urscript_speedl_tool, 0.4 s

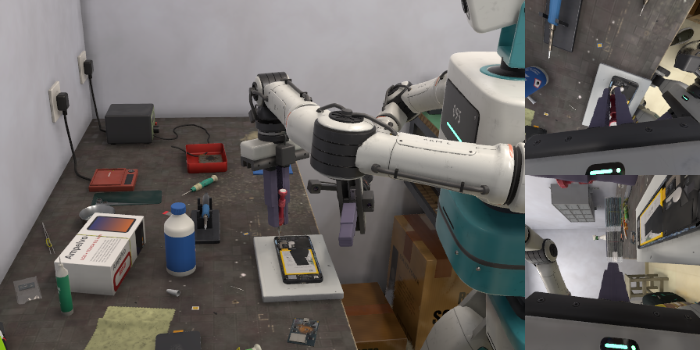R 160 560 978, -20 5 -98, 17 99 2, 0. L 38 570 1072, 6 99 -9, 84 0 55, 11. Base. Camera 646, 0 41 91, 100 -1 0

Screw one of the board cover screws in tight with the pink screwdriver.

speedl(in_tool([0.000, 0.000, 0.000, 0.00, 0.00, 0.00]), a=5) # right
rq_move(254) # right
speedl(in_tool([-0.003, -0.006, 0.000, -0.23, 0.00, -2.10]), a=5) # left
rq_move(255) # left
set_base([0.000, 0.000, 0.000])
